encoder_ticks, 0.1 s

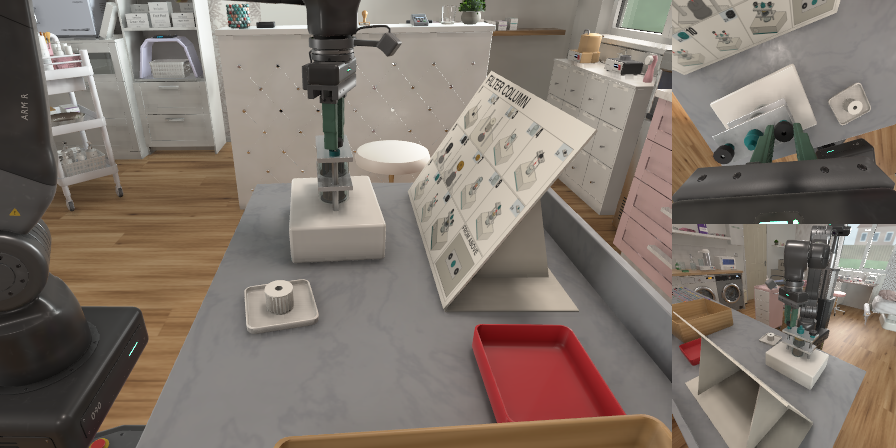R joints -29 25 69 0 86 -137, 525 181 200, 0 -1 -100, -25 -97 1, 26. Torso joints 360. Base. Camera 547 -519 413, -3 88 -47, 100 2 -2
1719,2336,2833,2044,3025,491,26,360,0,0,2048

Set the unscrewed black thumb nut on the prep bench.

1720,2337,2830,2046,3030,183,0,360,0,0,2048
